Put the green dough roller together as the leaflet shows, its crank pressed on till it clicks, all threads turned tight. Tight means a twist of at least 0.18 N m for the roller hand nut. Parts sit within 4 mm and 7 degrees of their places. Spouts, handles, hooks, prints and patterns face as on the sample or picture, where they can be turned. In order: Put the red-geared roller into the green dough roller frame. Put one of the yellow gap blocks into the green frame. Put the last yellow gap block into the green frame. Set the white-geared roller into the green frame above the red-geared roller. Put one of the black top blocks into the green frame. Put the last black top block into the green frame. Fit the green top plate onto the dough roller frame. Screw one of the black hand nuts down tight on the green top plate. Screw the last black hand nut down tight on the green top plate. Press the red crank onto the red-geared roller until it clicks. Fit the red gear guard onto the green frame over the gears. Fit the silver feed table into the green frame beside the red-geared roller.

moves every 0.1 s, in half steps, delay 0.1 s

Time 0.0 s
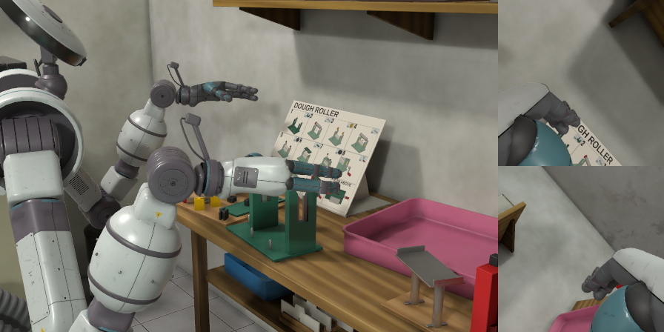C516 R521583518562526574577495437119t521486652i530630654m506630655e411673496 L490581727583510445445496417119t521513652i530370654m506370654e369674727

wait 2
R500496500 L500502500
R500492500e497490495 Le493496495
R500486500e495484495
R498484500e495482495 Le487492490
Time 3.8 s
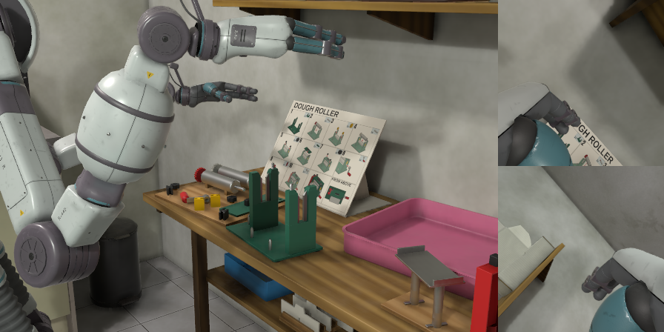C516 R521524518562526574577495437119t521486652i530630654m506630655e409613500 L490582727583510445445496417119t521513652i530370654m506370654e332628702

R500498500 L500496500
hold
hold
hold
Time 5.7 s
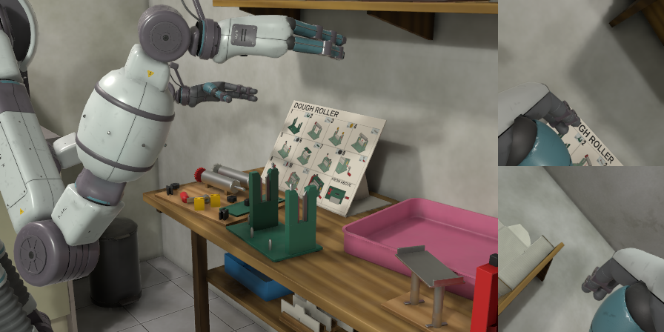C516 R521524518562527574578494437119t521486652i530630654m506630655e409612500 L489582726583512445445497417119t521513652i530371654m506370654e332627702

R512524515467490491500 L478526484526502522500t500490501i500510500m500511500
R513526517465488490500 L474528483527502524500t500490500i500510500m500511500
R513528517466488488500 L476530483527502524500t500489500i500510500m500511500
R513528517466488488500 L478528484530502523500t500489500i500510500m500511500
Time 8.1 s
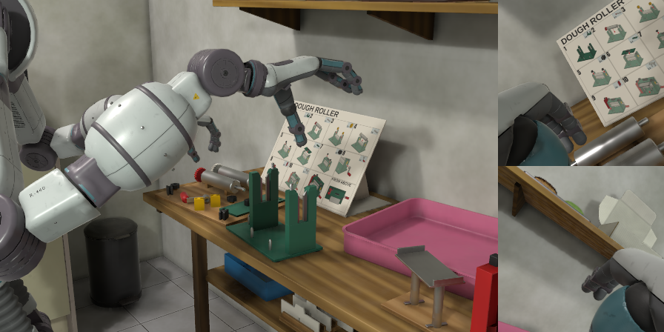C516 R534557535559577525570436530119t521486652i530630654m506630655e397593470 L461622708519597518428526436053t522479653i530405655m506405654e330620717

hold
L510522501
L521548505e499504496
L533574509e499506491
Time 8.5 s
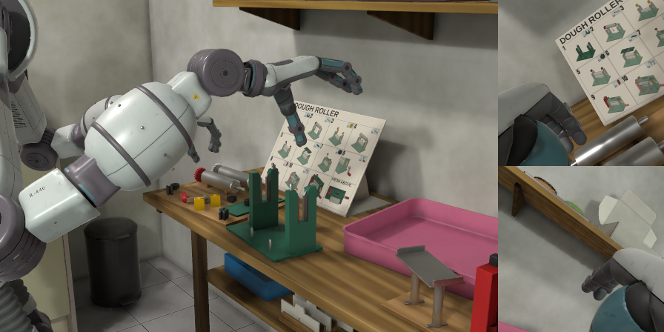C516 R534557535559576526570436530119t521486652i530630654m506630655e397593470 L462623708519597518428526436053t522479653i530405655m506405654e330620717

L540584512e502508488
L535578510499502497500
L525566509
L514548509
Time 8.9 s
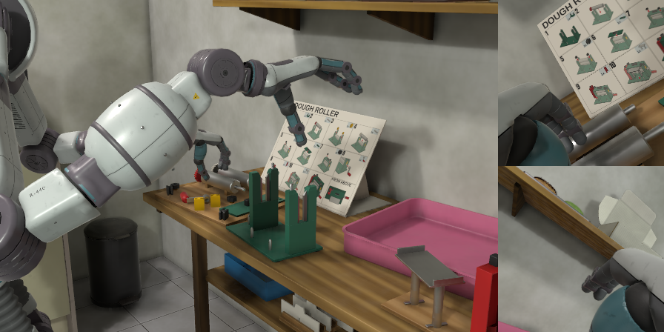C516 R534558535559577526570436530119t521486652i530630654m506630655e397593470 L470641710519597517427525436053t522479653i530405655m506405654e331622714

L508540507
L503524503
L502510501
hold
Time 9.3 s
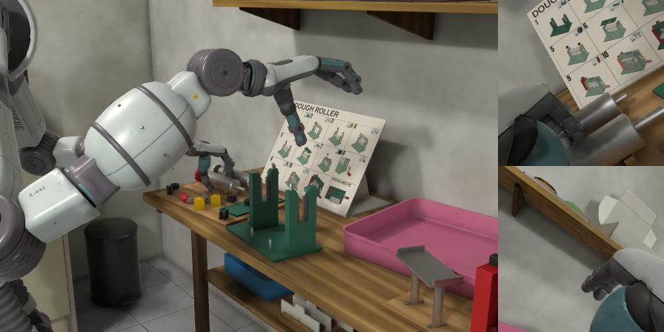C516 R534557535559576526570436530119t521486652i530630654m506630655e397593470 L471647711520597517428526436052t522479653i530405655m506407654e330622713

hold
L501502503499500502500t500498500i500502500m500501500
R499500502 Lt500495500i500505500m500504500
hold
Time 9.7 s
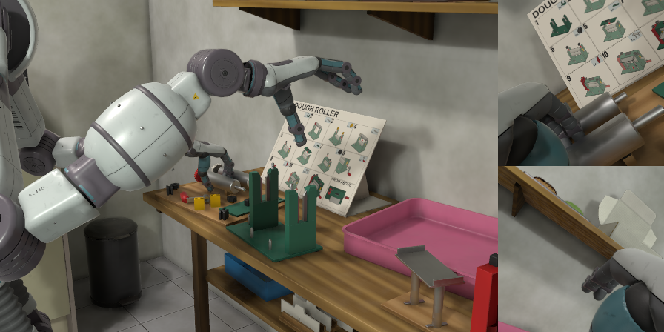C516 R534557535559577526570436530119t521486652i530630654m506630655e397593470 L471647711520596518428527436051t522478653i530406655m506408654e330622712

L502502501t500495500i500505500m500504500
Lt500496500i500505500m500498500
Lt500496500i501500500
Lt499496500i500499500
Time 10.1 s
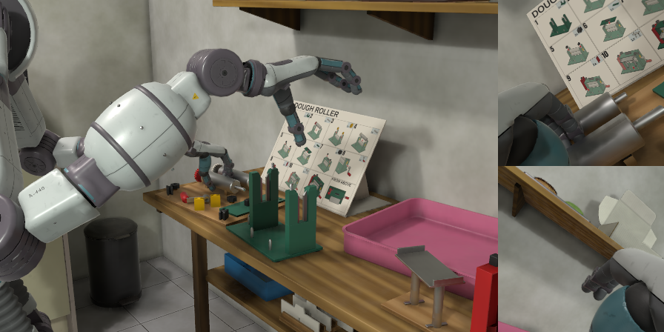C516 R534557535559576526570436530119t521486652i530630654m506630655e397593470 L472647711519596518428526436041t522472653i530411655m506410654e330622712

Lt499496500
Lt500495500
R502500501 Lt501494499i500506499m500501500
Lt502482495i500514497m500506499
Lt503470490i500522494m500510497
Lt503467489i500523494m500511497
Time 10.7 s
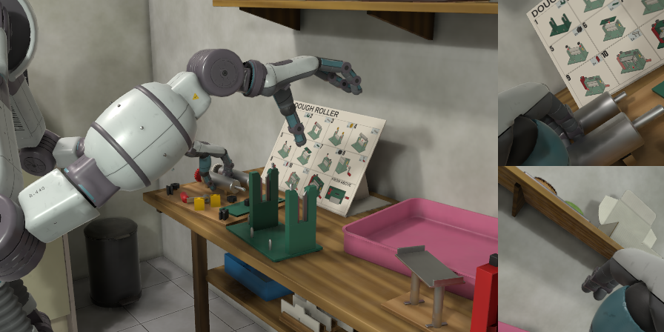C516 R534557535559577526570436530119t521486652i530630654m506630655e397593470 L472648711519597518428526436037t522468653i530411654m506410654e330622712

Lt503467489i499524494m500511497
hold
Li499523494
hold
L500496500
L501474498
L505448491500500500500e518492508
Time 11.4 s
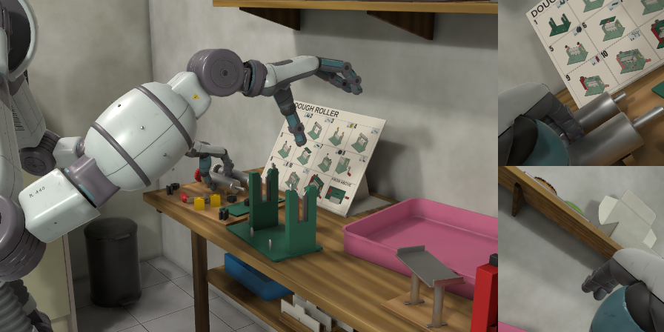C516 R534557535559577526570436530119t521486652i530630654m506630655e397593470 L472647711519597518427526436036t521468653i529412655m505411654e331622712

L519430469503502499500e538494501
L533426442503504497500e557502484
L544428422504504495500e568508469
L548430417504506495500e574506464
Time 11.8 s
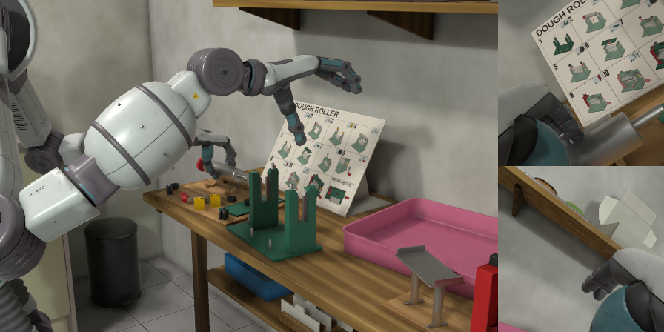C516 R534557536559577525570436530119t521486652i530630654m506630655e397593470 L475636705521596518427528437036t521468653i529412655m505411654e337622712

L551432416504506495500e577502461
L549436415504506495500e578498459
L549436415504506495500e578494457
L548436417504504495500e578492457
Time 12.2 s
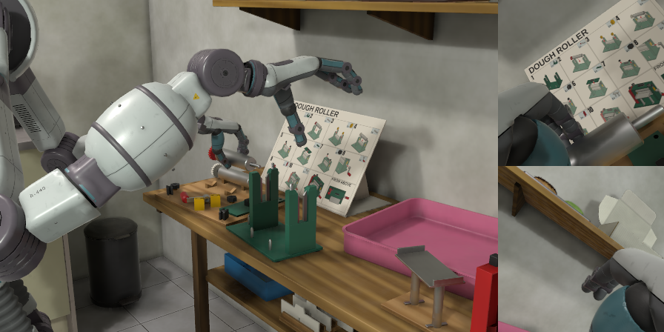C516 R534557536559577525570436530119t521486652i530630654m506630655e397593470 L487620686526594521426533442036t521468653i529412655m505411654e357622701

L549436415504504495500e579490456
L549434415504506495500e578486453
L549436415505506493500e574484452
L546444412503506492500e570482450
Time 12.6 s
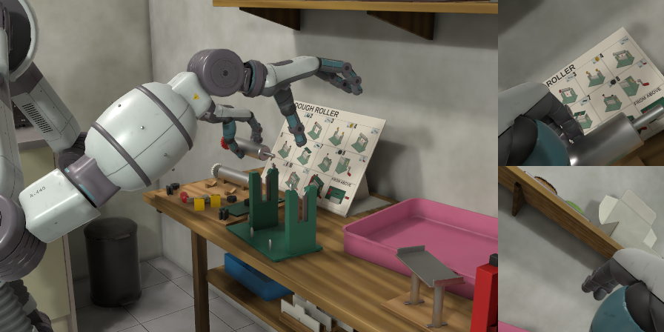C516 R534557535559577525570436530119t521486652i530630654m506630655e397593470 L497606668530593523425537446036t521468653i529412655m505411654e373619692

L541454406502506494500e563482446
L538462403504506495500e558482442
L536474398505506493500e548486441
L533490393505506493500e541490438
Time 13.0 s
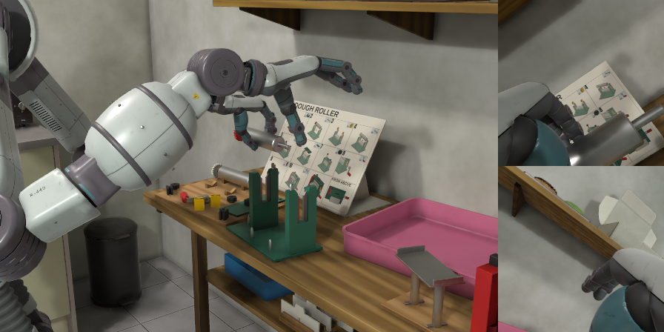C516 R534557535559577525570436530119t521486652i530630654m506630655e397593470 L506597649534591524425542449036t521468653i529412655m505411654e386616680

L528500389503506492500e537488443
L526506390503506492500e547472474
L524522394502506494500e557456505
L523532404502506494500e562446517
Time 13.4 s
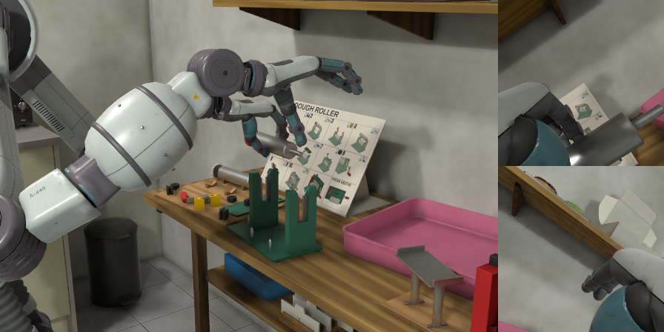C516 R534557535559577525570436530119t521486652i530630654m506630655e397593470 L512598629539589525425546453036t521468653i529412655m505411654e392613672

L518536426501506496500e549454513
L512530447501504498500e533466507
L504518472e518482504
L499504491498502499500
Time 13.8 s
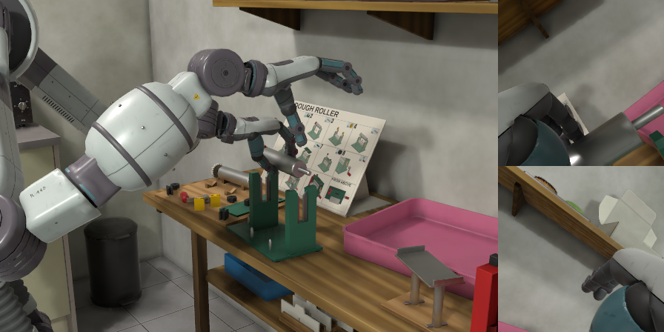C516 R534557535559577525570436530119t521486652i530630654m506630655e397593470 L516605613543587526425550457036t521468653i529412655m505411654e403604674

hold
hold
hold
hold
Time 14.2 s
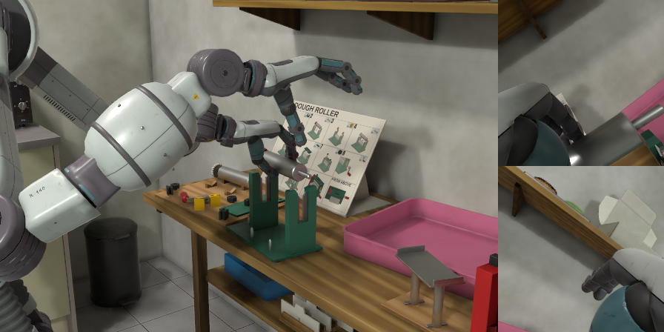C516 R534557536559577526570436530119t521486652i530630654m506630655e397593470 L516606611543587525425550457036t521468653i529412655m505411654e403603675

L495510496
L491524495502502501500
L493532495
L498532499500502500500
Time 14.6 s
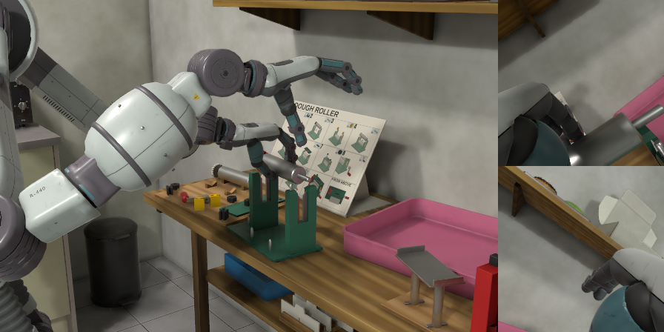C516 R534557535559577526570436530119t521486652i530630654m506630655e397593470 L515608611543587525424550457036t521468653i529412655m505411654e402604675

L498542499e489510502
L498554499e487512502
L498558499e484514498
L497558501e484514498
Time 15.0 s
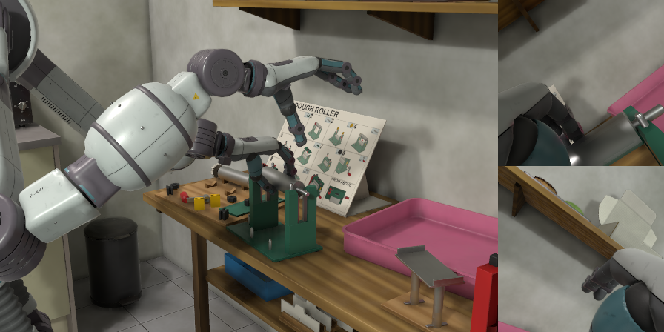C516 R534557535559577526570436530119t521486652i530630654m506630655e397593470 L515619611543587525424550458036t522468653i529412655m505411654e399607675

L498560499t501468489e484514497
L498560499e485514495
L498548499e489512496
L498532499e492508497
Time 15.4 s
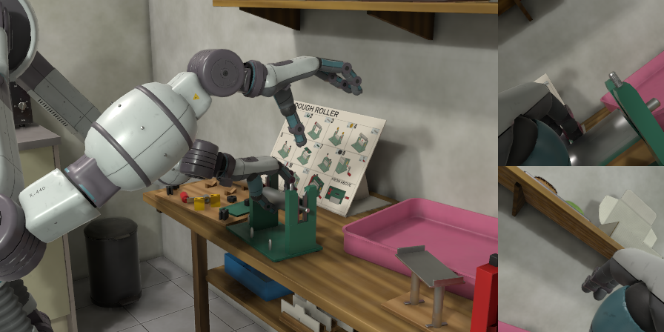C516 R534558536559577526570436530119t521486652i530630654m506630655e397593470 L515630611543587525424549458035t523467653i529412655m505411654e396610674

L498518499e496504499
hold
hold
L498502499
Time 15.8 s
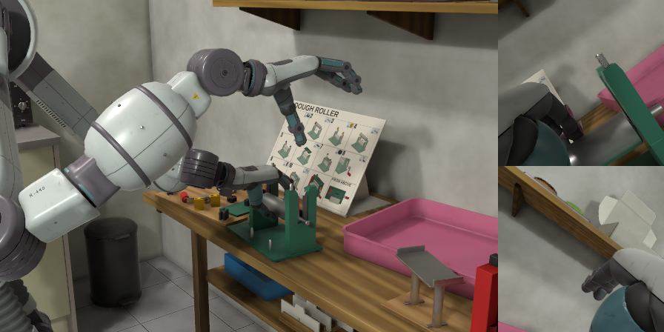C516 R534557535559577526570436530119t521486652i530630654m506630655e397593470 L515634611543587525424550458035t521467653i529411655m505411654e395610674

L498504499t501476493i500518496m501509498
Lt500492498i500506499m500503499
L498502499t500501500i500499500m499500500
L498500499m499500500
